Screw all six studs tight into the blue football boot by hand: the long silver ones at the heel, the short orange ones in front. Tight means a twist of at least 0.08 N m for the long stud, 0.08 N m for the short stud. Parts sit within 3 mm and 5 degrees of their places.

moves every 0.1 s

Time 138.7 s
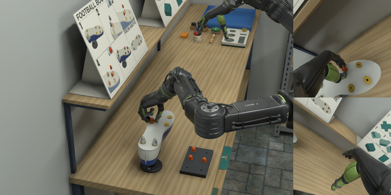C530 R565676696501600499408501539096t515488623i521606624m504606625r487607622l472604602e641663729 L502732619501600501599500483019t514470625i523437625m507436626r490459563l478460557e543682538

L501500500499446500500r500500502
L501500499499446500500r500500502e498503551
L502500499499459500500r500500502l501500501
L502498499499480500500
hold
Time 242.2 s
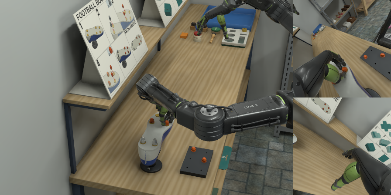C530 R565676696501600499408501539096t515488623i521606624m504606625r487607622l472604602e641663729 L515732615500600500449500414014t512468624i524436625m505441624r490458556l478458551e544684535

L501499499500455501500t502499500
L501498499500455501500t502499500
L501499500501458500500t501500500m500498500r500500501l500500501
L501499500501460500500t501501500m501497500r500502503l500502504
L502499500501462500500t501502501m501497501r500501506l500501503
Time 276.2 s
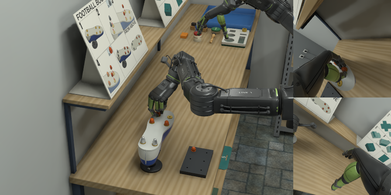C530 R565676696501600499408501539096t515488623i521606624m504606625r487607622l472604602e640663729 L508732632500600500584500554013t515468624i523440625m506440626r490460566l479461559e543683569

L501499498501512500500t501490497i499503499m500504498r500500497l500500498e497496491
L501499499501524500500t502486496i499506498m500506497
L500499498500535500500r500500497l501500497
L500499498500543500500i499507498m499507497r500500497l501500497
L500499499500547500500t500487496r500500497e499497458
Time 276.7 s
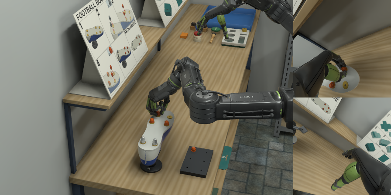C530 R565676696501600499408501539096t515488623i521606624m504606625r487607622l472604602e640664729 L508732631500600500600500498009t516465624i523441625m506442625r490460562l479461556e541681556

L500499499500548499500r500500497l500500498
L500499499500548499500r500500497l500500498
L501499498501548500500e504501468
L501499498501546500500t499487496i500505498r500499497l500499498e503497478
L500499499501543499500
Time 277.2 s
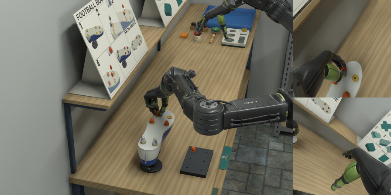C530 R565676696501600499408501539096t515488623i521606624m504606625r487607622l472604602e641663729 L508732631500600499562499421008t516465624i524441625m505442625r491460558l479460553e543680539

L500499499501540499500
L500499499501539500500r499499499l500499499
L500499499500538500500
L500499499500540500500
L501499500500544499500r500498499l500499499
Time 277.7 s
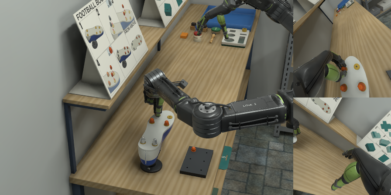C530 R565676696501600499408501539096t515488623i521606624m504606625r487607622l472604602e640663729 L508732631500600500491500400008t516465624i524441625m505441625r490459557l478459552e543685542

L501499500500536499500
L502499500501518500500
hold
hold
Lt498490496i499504499m501505498
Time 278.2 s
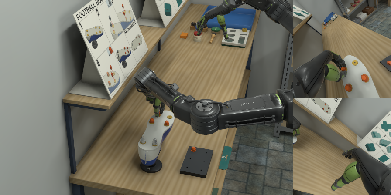C530 R565676696501600499408501539096t515488623i521606624m504606625r487607622l472604602e640663729 L508732631500600501467501406008t516465624i524442625m505442625r490457556l478458551e542686549

L501499499499499500500t499495498i499502499m500502499
L501499499499497500500t501500500i500499500m499500500
L501499499500486500500t501502500i500497500m499498500
L501499499500470500500t501503500i500496500m500496500
L501499499500460500500i500497500
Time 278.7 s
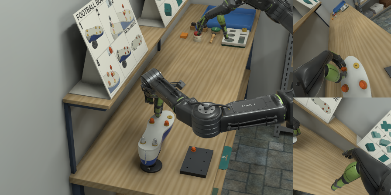C530 R565676696501600499408501539096t515488623i521606624m504606625r487607622l472604602e640663729 L508732631500600499498499400014t516468624i524439625m505439625r490457556l478458551e542686544

L501498499500459500500m500498500e502486478
L501499499501460500500t500501500
L501499500501461500500r500501502l500501501e501494493
L502499500500461500500m501500500l500500503
L501499500500458500500t499501500i500499500m501499500r500502506l501502505
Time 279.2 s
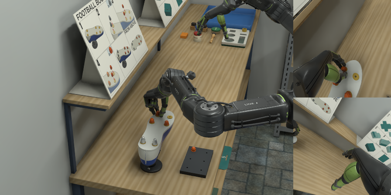C530 R565676696501600499408501539096t515488623i521606624m504606625r487607622l472604602e640663729 L508732631501600500567499425016t516469624i524438625m506437625r490458558l478458553e543681538

L500499500500455500500r500501504l501503504
L500498500500454501500i500499500l501502504
L501498500500453501500i500499500r500500502l500501504
L501499500500452500500i500499501e498499540
L500499500499453500500r500500502
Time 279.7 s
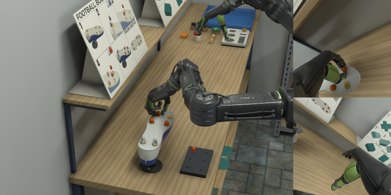C530 R565676696501600499408501539096t515488623i521606624m504606625r487607622l472604602e640663729 L508732631500600501600500503018t515470624i524436625m506436625r490459563l478461559e541681552

L501498500499465500500r500500502
L502499499499484500500r500500502
Lr500500502
hold
Li500502500r500501501
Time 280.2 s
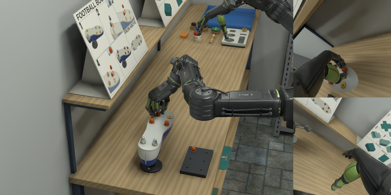C530 R565676696501600499408501539096t515488623i521606624m504606625r487607622l472604602e640663729 L508732631500600500597500526019t515470624i524436626m506436625r490459565l478461559e542681561

Lt500496500i500506500m500504500
L501499500500501500500
L501499499500502500500m500504500
L500499498500503500500t500501500m501500500
L500499499501512500500t500496499i499503499m500501499
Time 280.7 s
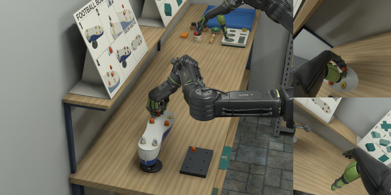C530 R565676696501600499408501539096t515488623i521606624m504606625r487607622l472604602e640663729 L508732632500600500598500521012t515468624i524441626m507440625r490460566l478461559e542681560

L501499499501524499500t501491497i499505498m500503498r500500497l501500497
L501499498500535499500t501494499i499503499m500502499e499496470
L500499497500543500500t500495499r500500497
L500499498500548500500t500494499i499503499m500502500r500500497l501499498
L501500498500549500500t499492497i499504498m499503499r500500497l501499498
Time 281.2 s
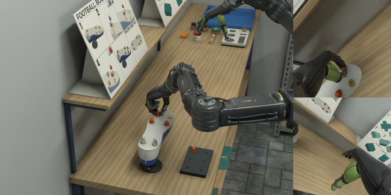C530 R565676696500600499408501539096t515488623i521606624m504606625r487607622l472604602e640663729 L508732632500600499586499448010t516466624i523442625m507440625r490460562l479460556e542681544

L500500498501547500500t499491497i499505498l500500498e503496477
L500500498501542499500t499490497i499506498m500504498r500500497l500500498
L500499498501539499500t499489496i499506498m500505498l500500498
L499499498501538500500r500499497l500499498
L499499499501538500500t499488496i499507498m500506498l500499498
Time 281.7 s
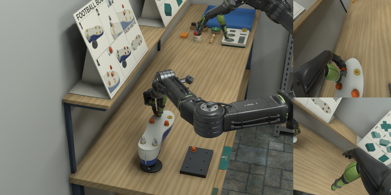C530 R565676696501600499408501539096t515488623i521606624m504606625r487607622l472604602e640664729 L508732631500600500525500403008t516465624i523443625m506441624r491460558l479460552e543682538

L499499499500540500500
L499499499500542500500r499499499l500499499
L500499499500539499500
L500499499501523499500
Lr500498499
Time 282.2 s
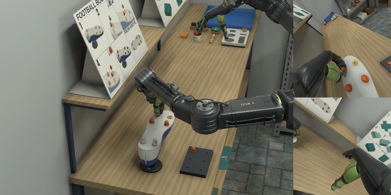C530 R565676696501600499408501539096t515488623i521606624m504606625r487607622l472604602e640664729 L508732631500600501467501406008t516465624i524443625m506441624r490459557l478459551e542686550

L501499499
hold
Lt499492498i499504499m500503499
L500499499499497500500t500498500i500501500m500501500r500501500
L500500499499490500500t500501500i500498500m500498500
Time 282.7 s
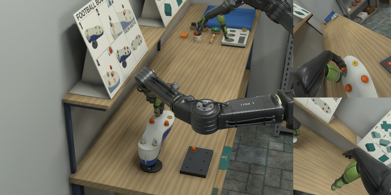C530 R565676696501600499408501539096t515488623i521606624m504606625r487607622l472604602e640664729 L508732631500600500471500404009t515466624i524443625m507441625r490458556l478459551e542686549

L500500499500475500500t500503500i500496500m500496500
L500500499500463501500
L501499499500460501500i500498500
L502499499501460500500m500501500e501486485
L502499500501461500500m500501500e501489491
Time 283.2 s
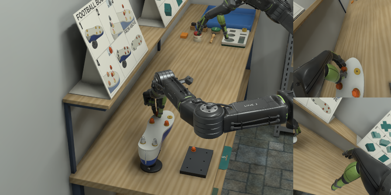C530 R565676696501600499408501539096t515488623i521606624m504606625r487607622l472604602e640664729 L508732631500600500537500407015t515469624i524439625m507438625r490458556l478459551e543682538

L501498500500461500500
L501499499500459500500i500499500r500500501
L501498500500455500500i500498500r500500502l500501501
L500499500500452500500i500498500
L500499500500452501500
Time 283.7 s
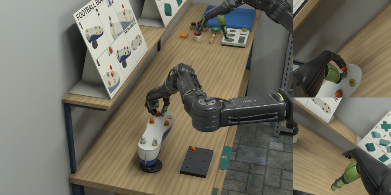C530 R565676696501600499408501539096t515488623i521606624m504606625r487607622l472604602e640663729 L508732631501600500593499464016t515469624i524437625m507438625r490458558l478459552e542680544

L501499500500452501500m500499500r500500502l500500502
L501499500500451500500r500501505l501501504
L501499500500456500500t500501500l501501503e502501542
L501499499499474500500r500501504l500500502
L501499499499491500500l500500502
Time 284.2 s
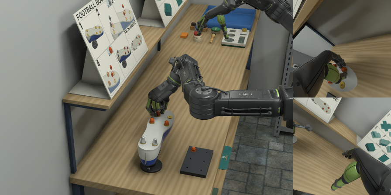C530 R565676696501600499408501539096t515488623i521606624m504606625r487607622l472604602e640663729 L508732632500600500595500531017t515470624i524437625m507437625r490459563l478460556e542681562

L501499498r500500502l500500503
Lm500499500r500500502l501501503
Lt500496500i500505500m500504500r500500502l501501503
L501499499500501500500
L501499499500502500500l500500501
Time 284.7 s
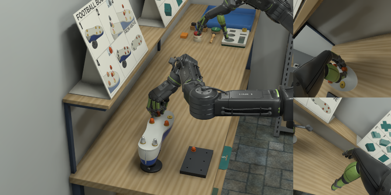C530 R565676696501600499408501539096t515488623i521606624m504606625r487607622l472604602e640663729 L508732632500600500595500531012t515467624i524441626m507440625r490460566l479461560e542681562

L500499499500503500500t499500500i499501500m500499500
L500499499500506500500t500495499i499503499m500501499r500500499l500499499
L501499499500517500500t501490497i499505498m499503498r500500497l500500497
L501499498500529499500t502488496i499506498m499505498l501500497
L500499498501541499500t501491497i499504499m500504499r500500497l501500497e499497464
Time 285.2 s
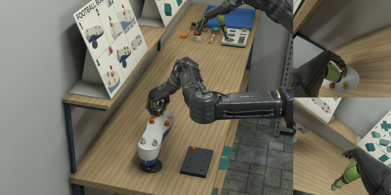C530 R565676696501600499408501539096t515488623i521606624m504606625r487607622l472604602e640663729 L508732632501600499600499498009t516465624i524442625m506441624r490460563l479461557e541681556

L500499498501548500500t500491497i499505499m500504499r500500497l501499497
L500499498500551500500t500489496i499505498
L500499498500550500500m500504498r500500497l500500498e504499469
L500499498501546500500t500487496i499507498m500506498r500500497l500500498e503496479
L500499498501542499500t499488496l500500498
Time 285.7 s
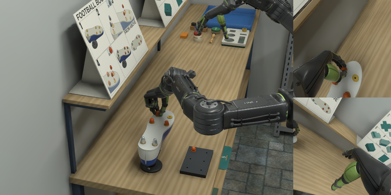C530 R565676696501600499408501539096t515488623i521606624m504606625r487607622l472604602e640663729 L508732631500600499560499420008t516465624i524442625m506441624r491460559l479460554e543680538

L500499499501539499500
L500499499501538500500r499499498l500499498
L500499499500538500500
L500499499500540499500
L500500499500543499500
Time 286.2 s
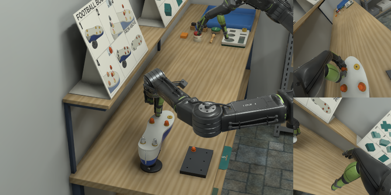C530 R565676696501600499408501539096t515488623i521606624m504606625r487607622l472604602e640663729 L508732631500600500490500400008t516465624i524443626m506441625r490459557l479459551e542684542

L501499499501535499500r500498499l500499499
L501499499501517499500
L501499499500505500500
L501499499
hold
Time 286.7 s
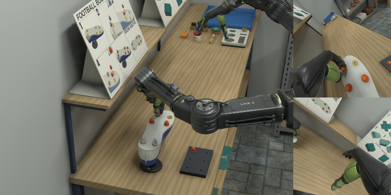C530 R565676696501600499408501539096t515488623i521606624m504606625r487607622l472604602e640663729 L508732631500600501467501406008t516465624i524443625m506441625r490457556l478458551e542686550

L501499499500498500500t499494498i499503499m500503499
L501499499500496500500t501500500i500500501m500501500
L500500499499486500500t500502500i500498500m500498500
L500500499499470500500t500503500i500496500m500496500
L501500498500460500500
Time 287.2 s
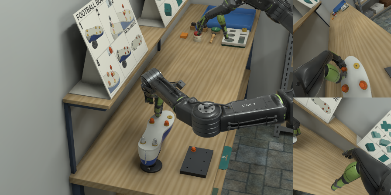C530 R565676696501600499408501539096t515488623i521606624m504606625r487607622l472604602e640663729 L508732631500600499498499400014t516468624i524440626m506439625r490457556l478458551e542686544

L501499498501460500500t500501500
L501499499501461500500t500499500
L501499500500461500500t500499500
L501499500500461500500
L501498500500459501500i500501499
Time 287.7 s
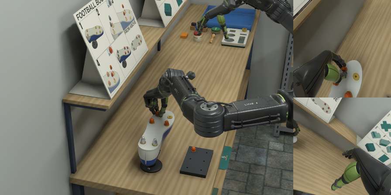C530 R565676696501600499408501539096t515488623i521606624m504606625r487607622l472604602e640663729 L508732631501600500566499425015t516468624i524438626m506437625r490457556l478458551e543681538

L501499500500455500500
L500499500500453500500
L500499500500452501500
L501498500500452501500e498500541
L501499500500452500500i500499501
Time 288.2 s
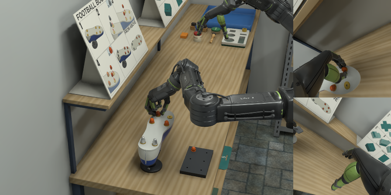C530 R565676696501600499408501539096t515488623i521606624m504606625r487607622l472604602e640663729 L508732631500600501600500504015t515469624i524439625m506437625r490457556l478458551e541681552

L501499500499463500500
L502499500499482500500
L501499498
Lt500501500i500498499r500501504l500501503
Lm500499500
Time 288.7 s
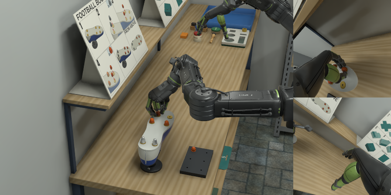C530 R565676696501600499408501539096t515488623i521606624m504606625r487607622l472604602e640663729 L508732631500600500596500528016t515469624i524438625m506437625r490458558l478459552e542682561

Lr500501503
Lt500496500i500504500m500504500r500502507l501502507
Li500504500
L501499500500501499500
L501499499500503499500t500499500i500499500m500499500
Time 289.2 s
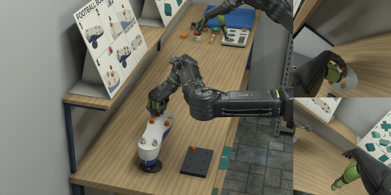C530 R565676696501600499408501539096t515488623i521606624m504606625r487607622l472604602e640663729 L508732632501600500596499527012t515467624i524440625m507440625r490460565l479461559e542682562

L500499499501506500500t500495499i499501500m500501499r500500499l500500499
L500499499501516501500t501491497i499503499m499504498r500500497l501500497e499498484
L501500499500528500500
L500500498500539500500t500494498i500502499m500502499r500500497l501499497
L500499498500547500500t499493498m500503499r500500497l501500497e501499460
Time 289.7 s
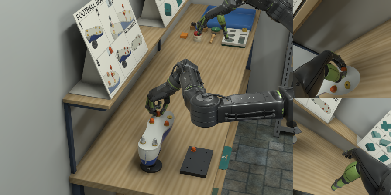C530 R565676696500600499408501539096t515488623i521606624m504606625r487607622l472604602e641663730 L508732632500600500598499478010t516466624i523441624m506441624r490460562l479461556e541682551

L500499498500550500500t499491497i500502499
L500499498500550500500t499490497i499503499m500503499r500500497l500500498e503496471
L500499498501546499500t499489496m500504498r500499497l500500498
L500499499501541499500t499488496i499504499m500505498
L499499499501539500500r500499498l500499498e501504497
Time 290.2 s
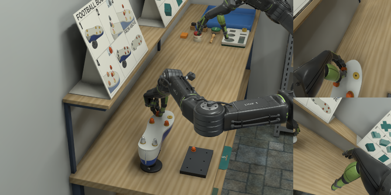C530 R565676696501600499408501539096t515488623i521606624m504606625r487607622l472604602e640664729 L508732631501600499547499412009t516465624i523441624m506441624r490460558l479461553e543681538

L499499499501539500500
L499499499501539500500
L500499500500541500500r499499499l500499499
L500499500500544499500
L500499500501534499500
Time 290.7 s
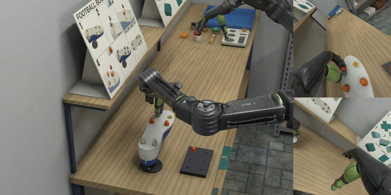C530 R565676696501600499408501539096t515488623i521606624m504606625r487607622l472604602e640663729 L508732631500600500474500403009t517465624i523441625m506441624r490459557l478459551e542685547

L501499500501516499500t498489496r500498499l500499499
hold
L501499500500500500500
Lt497490497
L501499500500498500500t499495498i500502499m500502499
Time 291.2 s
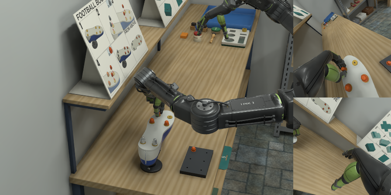C530 R565676696501600499408501539096t515488623i521606624m504606625r487607622l472604602e640663729 L508732631500600500467500406009t516465624i523441625m506441624r490457556l478458550e542686550

L501499500500496500500t501500500i500499500m500499500
L500499500500485500500t500502500i500497500m500498500
L500499500500469500500t500501500
L502499499500460500500
L502499499500459500500
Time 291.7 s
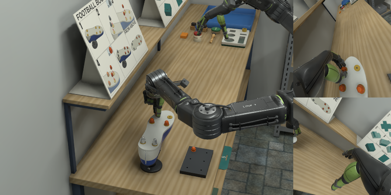C530 R565676696501600499408501539096t515488623i521606624m504606625r487607622l472604602e640663729 L508732631501600500515500401014t516468624i523439624m506439624r490457556l478458550e543685541

L502499499500461500500
L501498500500461500500r500501501l500500501
L501499500500460500500
L501499500501459501500
L501499500500455501500
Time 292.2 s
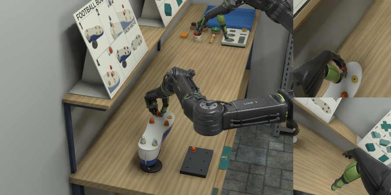C530 R565676696501600499408501539096t515488623i521606624m504606625r487607622l472604602e640663729 L508732631500600500579500438014t516468624i523438625m506439624r490458557l478458551e543681539

L500498500500450500500
L500498500500447500500m500499500r500500501l501501501
L500499500500447500500e499502546
L501499500499447500500
L501500499499449500500
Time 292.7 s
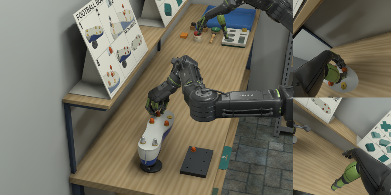C530 R565676696501600499408501539096t515488623i521606624m504606625r487607622l472604602e641663730 L508732632500600501595500531015t516469624i523438625m506438624r490458558l478459552e542682559

L502501499499467500500e504501535
L502500499499487499500
Lt500501500i500499500r500500502l500500502
L501498497i500499501m500499501r500502503l500501504
Lt499497501i500502501m500503501r500502508l501502507
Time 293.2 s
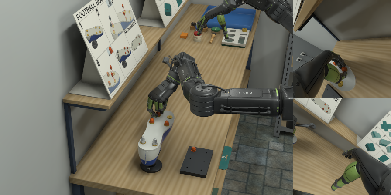C530 R565676696500600499408501539096t515488623i521606624m504606625r487607622l472604602e640663729 L508732631500600500587499549016t516468624i523437625m506438625r490459560l478460555e543682568

L501499499500501500500t499497501
L501499500500502500500t499496500i500505500m500504500
L500499499500503500500t500498499i500501499m500500499
L500499498500505500500t501494497i500502498m500502498r500500498l500499498
L500499498500515500500t501489496i499504498m500504497r500500497l500500497
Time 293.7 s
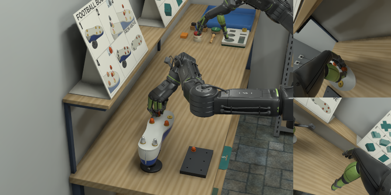C530 R565676696501600499408501539096t515488623i521606624m504606625r487607622l472604602e640663729 L508732632501600500591499542010t515466624i523441624m506440624r490460565l479461559e542682566

L500499498500526500500t501491497i499503499m500504498l501500497
L500498498500536500500r500500497l501500497
L500498498500544500500t500490497m500504499r500500497
L500498498501547500500t500489497i500504499l500500498e500496459
L500498498501547500500t499488496m500504499r500500497l500500498
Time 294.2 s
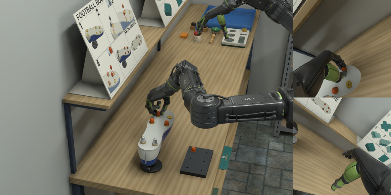C530 R565676696500600499408501539096t515488623i521606624m504606625r487607622l472604602e640663729 L508732632501600499595499469009t517465624i523441625m506441624r490460561l479461555e541681549

L500499499501547500500i500505499l500500498
L500499499501547500500t499488496m500505498r500499497l500499498
L500499499501544500500l500499498e503498483
L500499499500541500500
L500499499500540500500r499499499l500499499
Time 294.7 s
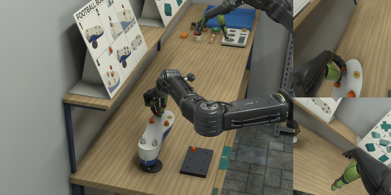C530 R565676696501600499408501539096t515488623i521606624m504606625r487607622l472604602e640663729 L508732631500600499542499409008t516465624i524442625m506441624r490459557l479460552e543680538

L500499499501539499500
L500499499501540499500
L500499499500542499500r500499499l500499499
L501499500500541499500
L502499500501527500500
